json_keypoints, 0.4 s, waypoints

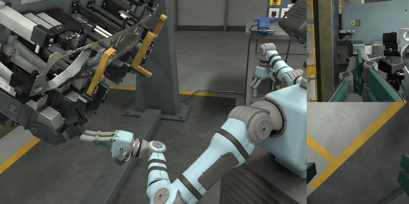R 522 -386 752, 0 0 -100, 0 100 0, 120. L 376 577 886, 49 82 28, -21 -20 96, 0. Camera -425 730 1373, 81 -41 -43, -47 -88 -5
{"right": {"points": [522.0, -386.1, 872.4, 521.7, -456.3, 752.5, 521.7, -316.4, 752.2]}, "left": {"points": [316.6, 477.9, 853.2, 373.9, 574.8, 895.9, 378.0, 578.8, 876.7]}}

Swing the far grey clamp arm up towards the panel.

{"right": {"points": [520.8, -387.7, 872.4, 520.8, -457.7, 752.4, 520.8, -317.7, 752.4]}, "left": {"points": [318.5, 477.3, 867.4, 374.0, 574.0, 912.7, 378.5, 578.3, 893.6]}}
